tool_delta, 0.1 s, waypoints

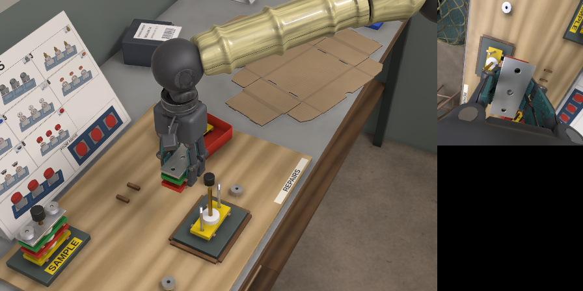R -73 814 829, -1 100 0, -88 -1 48, 41. Camera 1774, -1 68 74, 100 1 0

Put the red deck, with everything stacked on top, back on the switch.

R500449494501499499490
